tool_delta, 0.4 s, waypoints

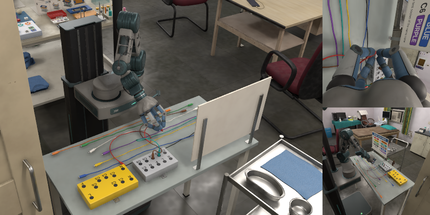R 51 1180 1433, 58 70 -41, -14 -42 -90, 13, tips 0 -18 157, 14 0 156, 0 14 156, -18 0 157. Base. Camera 1289, 3 60 80, 100 -5 0

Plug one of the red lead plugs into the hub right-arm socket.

R445573496469484537497t500502499i500500500m500500500r503500498 B500500500
